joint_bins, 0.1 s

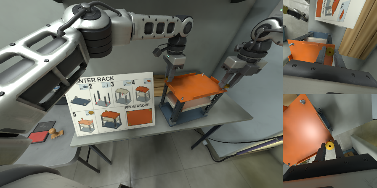R joints 108 42 -107 74 -76 89 -161, 534 -276 243, 0 0 -100, 20 -98 0, 27. L joints 106 -3 -108 49 114 -87 163, 538 -21 242, 0 0 -100, 92 40 0, 27. Torso joints 471. Base. Camera 120 19 508, 70 17 -69, 23 -97 0

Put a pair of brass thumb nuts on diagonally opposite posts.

127 128 128 128 128 127 128 48 127 128 128 128 128 129 128 49 128 128 128 128
